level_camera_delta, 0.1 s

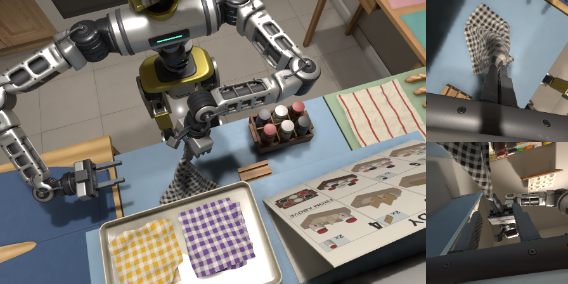R -318 802 247, 96 8 28, -28 0 96, 46. L -105 771 282, -27 92 -27, -57 7 82, 2. Base. Camera 1849, -4 92 39, 100 4 0

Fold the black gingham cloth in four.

R500500500 L503472511502511499501
